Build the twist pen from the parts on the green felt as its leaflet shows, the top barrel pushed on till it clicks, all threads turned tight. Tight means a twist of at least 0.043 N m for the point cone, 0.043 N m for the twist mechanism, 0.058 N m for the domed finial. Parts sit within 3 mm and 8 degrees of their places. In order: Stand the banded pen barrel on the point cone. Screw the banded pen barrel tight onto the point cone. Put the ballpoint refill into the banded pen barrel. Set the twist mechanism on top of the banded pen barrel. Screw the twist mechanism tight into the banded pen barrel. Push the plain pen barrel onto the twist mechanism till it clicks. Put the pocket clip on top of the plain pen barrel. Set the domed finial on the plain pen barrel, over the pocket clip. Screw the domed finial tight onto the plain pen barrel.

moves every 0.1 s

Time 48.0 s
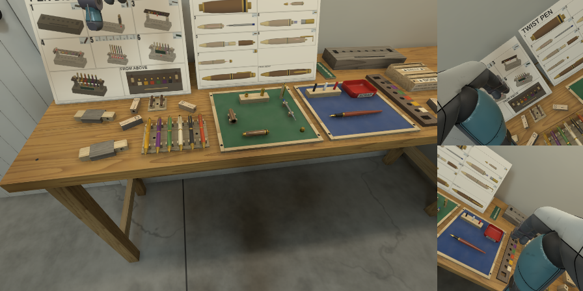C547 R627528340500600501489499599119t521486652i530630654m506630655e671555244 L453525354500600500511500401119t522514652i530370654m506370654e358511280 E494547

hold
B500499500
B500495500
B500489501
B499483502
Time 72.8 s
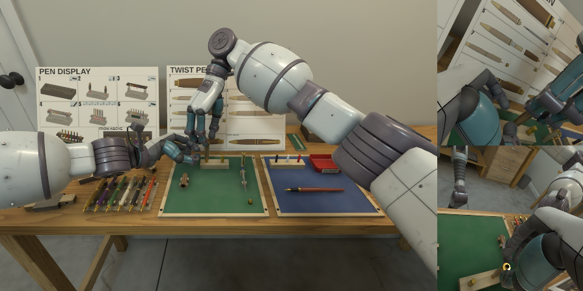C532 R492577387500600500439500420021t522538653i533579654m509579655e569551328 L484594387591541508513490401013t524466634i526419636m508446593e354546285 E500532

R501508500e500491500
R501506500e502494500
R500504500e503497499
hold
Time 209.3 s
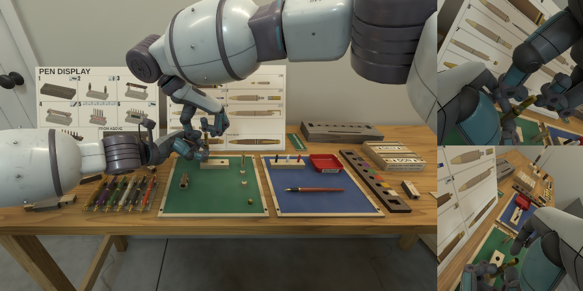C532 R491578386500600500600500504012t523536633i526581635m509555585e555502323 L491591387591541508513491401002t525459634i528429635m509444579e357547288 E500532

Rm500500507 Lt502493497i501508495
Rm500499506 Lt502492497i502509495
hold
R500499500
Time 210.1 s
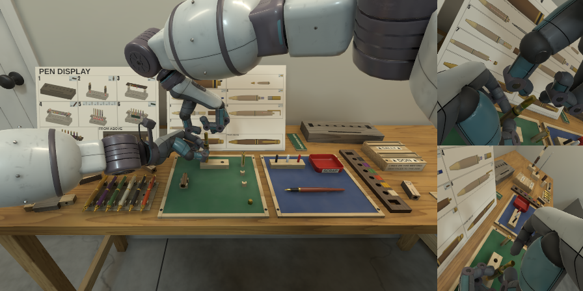C532 R491574386500600500600500504012t523535634i526581635m509554593e555500322 L491591387591541508513491401003t524460634i527429635m509444578e357547288 E500532

R520473500498491501500 Lt501496498i501504498m500500501
R532473500496482503500e544480488
R533481500493473506500e553484487
R526491500491466507500e553493488
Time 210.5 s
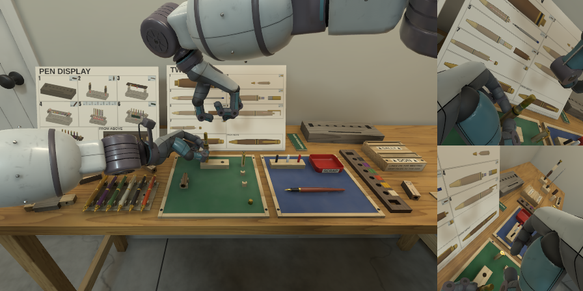C532 R500565386497600497598503520012t524535634i526581635m509554593e570493318 L491591387591541508513491401003t524460634i527429635m509444579e357547288 E500532

R519498500491462508500e551502490
R517499500491462508500e550505489
R517499500491462508500e548509489
R518499500491462508500e545513490
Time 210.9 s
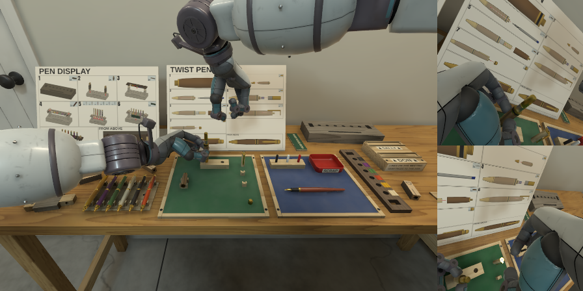C532 R507563385493598481574518564012t524535634i526581635m509554593e589495314 L491591387591541508513491401003t524460634i527429635m509444579e357547288 E500532

R518499500491462509500e543517490
R517499500492462509500e539519491
R516499499495462508500e537519490
R516499498498461507500e536520489
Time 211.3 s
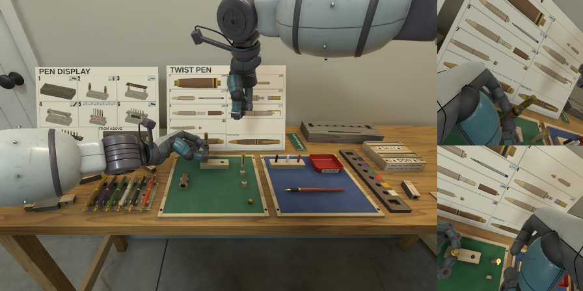C532 R515562384498594467523533592012t524535634i526581635m509554593e604502311 L491591387591541508513491401003t524460634i527429635m509444579e357547288 E500532

R516499497503461507500e537521487
R516498496506462508500e540521483
R517498495508462508500e539522482
R518498495508462508500e536526483
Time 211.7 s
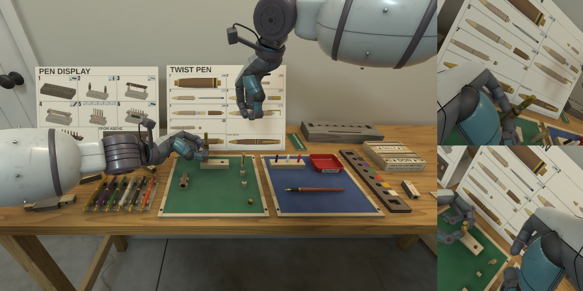C532 R522561383506597475470526592012t524535634i526581635m509554593e619509305 L491591387591541508513491401003t524460634i527429635m509444579e357547288 E500532

R517499496509462508500e534529483
R517499496509462508500e529529485
R518499496508462508500e525528486
R518498496507463508500e520526488
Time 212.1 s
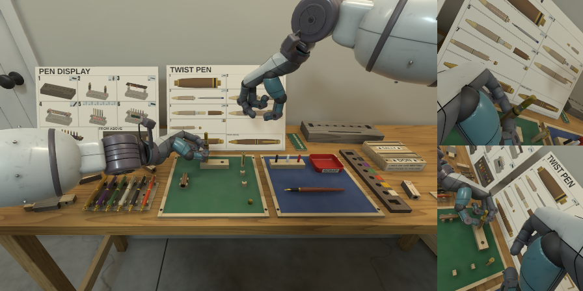C532 R529561382506599492425510565012t524535634i526581635m509554593e631520298 L491591387591541508513491401003t524460634i527429635m509444579e357547288 E500532

R515500497506469507500
R511500498505476506500
R505501499502486503500
hold
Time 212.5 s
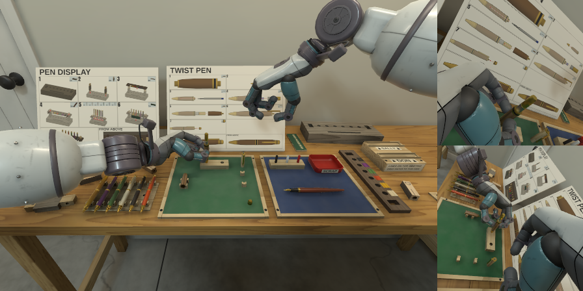C532 R534561381500600501407500537012t524535634i526581635m509554593e635528296 L491592387591541508513491401003t524460634i527429635m509444579e357548288 E500532

hold
hold
hold
L500500501
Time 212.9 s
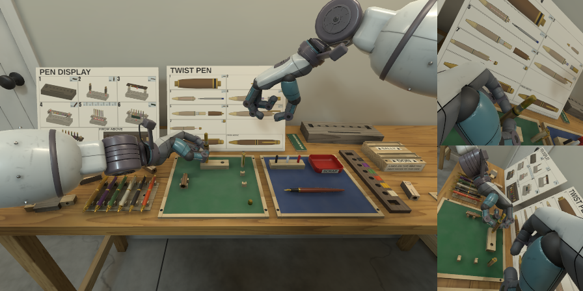C532 R534561382500600500407500536012t524535634i526581635m509554593e635528297 L491592387591541508513491401003t524460634i527429635m509444579e357548288 E500532

hold
L499500501
L499501501
hold
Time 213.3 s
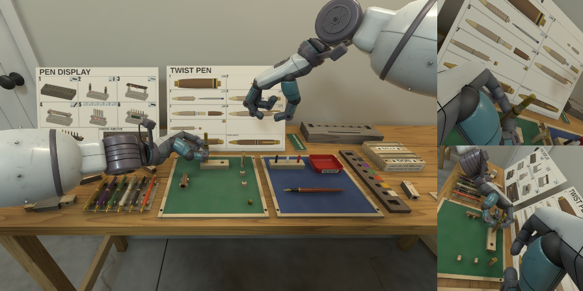C532 R534561382500600500407500536012t524535634i526581635m509554593e635528297 L491592388591541508513491401003t525460634i527429635m509444579e357547288 E500532

hold
hold
Lt500498499i500502499
Lt499500500i500501500
Lt500501500i500499500
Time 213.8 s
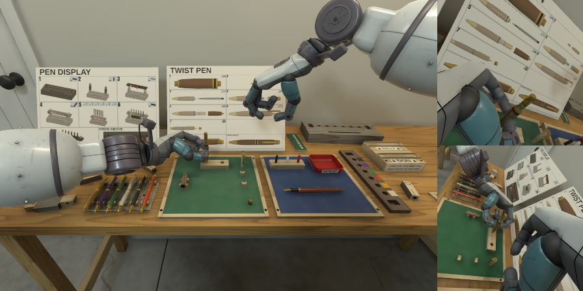C532 R534561382500600500407500536012t524535634i526581635m509554593e635528297 L491592388591541508513491401004t525460634i527429635m509444579e357547288 E500532

hold
Lt500501500i500499500
Lt500501500i500498500
Lt500505500i499494500m500500501
Li499493500m500501506
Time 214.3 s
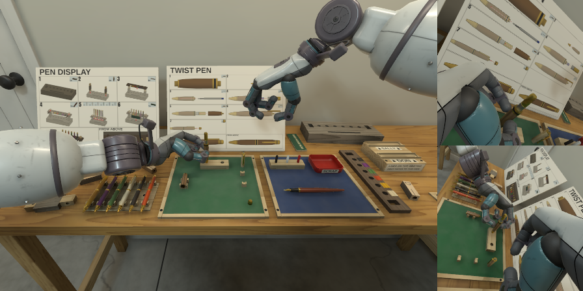C532 R534561382500600500407500536012t524535634i526581635m509554593e635528297 L491592388591541508513491401008t524463634i527425635m509444579e357547288 E500532

Lt500502500m500502509
Lt500499500m500501509
Lm500500507
hold
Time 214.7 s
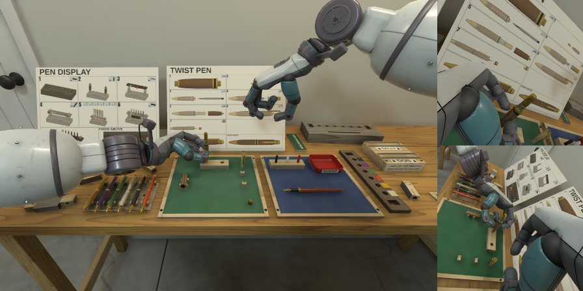C532 R534561382500600500407500536012t524535634i526581635m509554593e635528297 L491592388591541508513491401011t524464634i526420635m509446590e357547288 E500532

L497498500m500500503
L491496500t500499500
L484492498498498502500
L479489495494494505500
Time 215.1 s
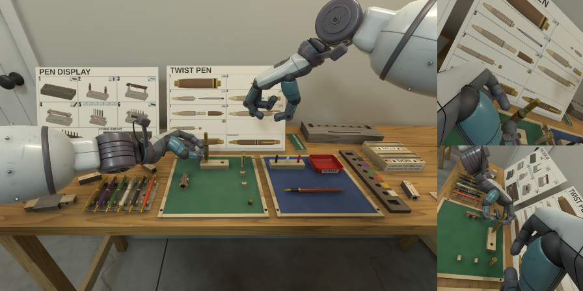C532 R534561382500600500407500536012t524535634i526581635m509554593e635528296 L487590388590542509515489402010t524463634i526420636m509446593e355545286 E500532

L481488491488489509500e496458494
L487491488481483515500e507450504
Re500499500 L494494486476478519500e518447514
L498495485474477521500e530447523
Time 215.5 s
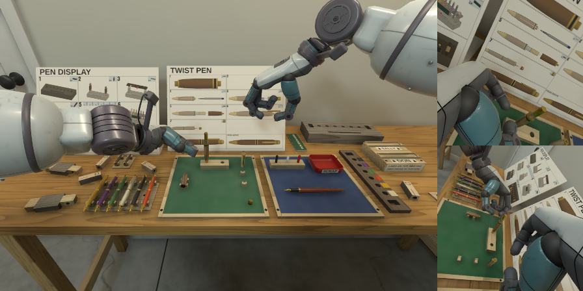C532 R534561382500600500407500536012t524535634i526581635m509554593e635528297 L481588383577561517542470415010t524463634i526420636m509446593e356528287 E500532

L498497486474477522500e538450528
L498496487474477522500e546451531
R500500500 L498496488473477522500e552457533
L498496488473477522500e558460533
